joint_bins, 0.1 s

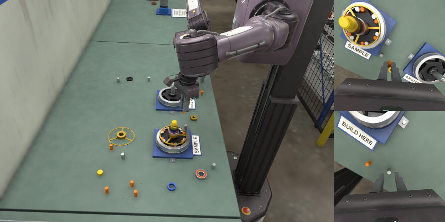R joints 86 44 -126 138 -64 -30 -44, 228 -161 48, 0 0 -100, 67 -74 0, 29. L joints 90 41 -112 130 -73 -14 25, 308 137 96, 0 1 -100, 47 -88 -1, 9. Torso joints 771. Base. Camera 377 1003 762, 0 -78 -62, -100 -4 5

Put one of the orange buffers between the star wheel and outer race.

128 128 128 128 128 128 128 67 130 113 129 119 130 133 120 16 128 128 128 128
